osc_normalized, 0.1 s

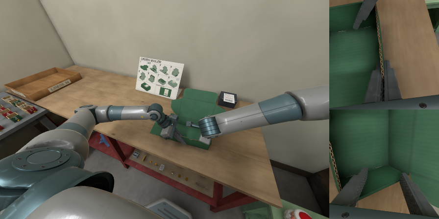R 576 -21 63, 59 -8 -80, 80 -4 59, 68. L 479 85 21, 11 -64 -76, -99 -15 -2, 3. Base. Head 26 43. Camera 122 37 596, 66 32 -68, 44 -90 0

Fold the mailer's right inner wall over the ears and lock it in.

[0.002, -0.004, 0.067, -0.002, 0.002, 0.009, -0.04, 0.000, 0.000, 0.000, 0.000, 0.000, 0.000, 1.00, 0.000, 0.000, 0.000, 0.000, 0.000]
